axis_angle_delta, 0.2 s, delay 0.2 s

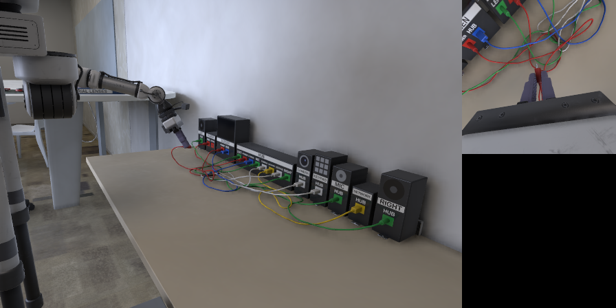R 698 200 108, 42 -29 -86, -55 -84 2, 11. Base. Camera 215 -871 380, 53 81 -25, 84 -54 4

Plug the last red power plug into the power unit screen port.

position: 7.0 10.1 -0.8; rotation: 0.02 -0.02 1.00 28.4; gripper: 0.0
base: 0.0 0.0 0.0
